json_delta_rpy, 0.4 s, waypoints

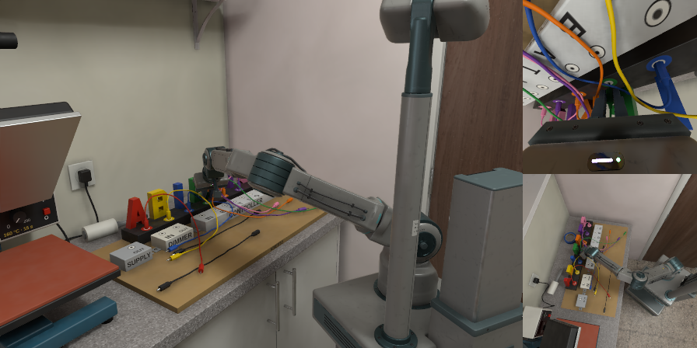R 693 355 85, 65 1 -76, -1 100 0, 12. Base. Camera -652 690 568, 89 -36 -29, -38 -92 -2

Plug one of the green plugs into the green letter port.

{"arm": {"position": {"x": -0.2, "y": -0.2, "z": -8.7}, "grip": 0.00}}
